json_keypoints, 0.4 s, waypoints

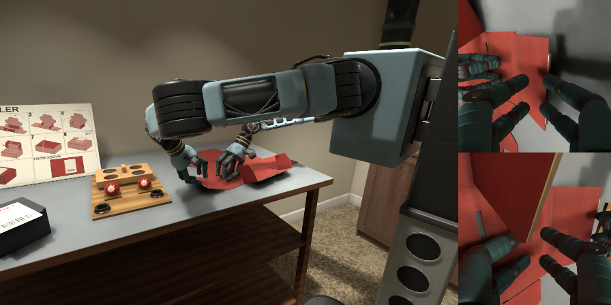R 491 138 23, 1 61 -79, 1 79 61, 11, tips 19 -13 131, 19 14 131, -19 13 131, -19 -13 131. L 491 253 52, 0 -58 -81, 1 81 -58, 14, tips 19 16 131, 19 -14 131, -19 -14 131, -19 14 131. Base. Camera -147 684 385, 71 -64 -30, -66 -75 2
{"right": {"points": [489.5, 63.8, 117.6, 490.5, 125.3, 13.5, 490.7, 149.7, 32.5], "thumb": [18.5, -13.1, 130.5], "index": [18.6, 14.0, 131.0], "middle": [-18.6, 13.1, 130.6], "ring": [-18.6, -13.0, 130.7]}, "left": {"points": [490.7, 323.0, 149.7, 490.6, 267.0, 42.1, 490.4, 239.3, 62.0], "thumb": [18.6, 16.3, 131.4], "index": [18.6, -14.1, 131.2], "middle": [-18.6, -13.5, 131.3], "ring": [-18.6, 13.7, 130.8]}, "base": [0.0, 0.0, 0.000]}

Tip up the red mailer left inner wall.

{"right": {"points": [489.4, 64.5, 113.9, 490.4, 123.9, 8.0, 490.7, 152.7, 30.5], "thumb": [18.5, -18.7, 132.5], "index": [18.6, 13.5, 131.4], "middle": [-18.6, 13.4, 130.8], "ring": [-18.6, -19.1, 132.7]}, "left": {"points": [490.8, 271.1, 193.3, 491.2, 228.2, 80.5, 491.0, 205.4, 92.1], "thumb": [18.6, 8.2, 129.1], "index": [18.6, -14.3, 131.4], "middle": [-18.6, -13.6, 131.3], "ring": [-18.6, 13.2, 130.6]}}
